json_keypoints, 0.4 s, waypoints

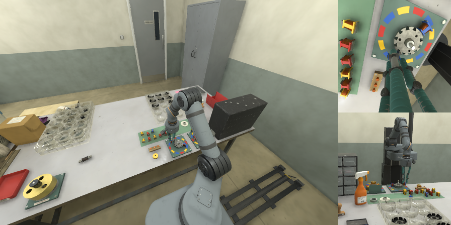R 525 -90 70, -1 -1 -100, -47 -88 2, 22. Base. Camera 19 137 820, 71 -28 -64, -37 -93 0
{"arm": {"points": [526.4, -88.6, 190.0, 535.1, -71.5, 69.7, 515.3, -108.8, 70.4]}, "base": [0.0, 0.0, 0.000]}

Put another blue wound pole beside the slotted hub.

{"arm": {"points": [526.3, -89.5, 176.2, 530.0, -82.1, 56.0, 520.6, -99.8, 56.3]}}
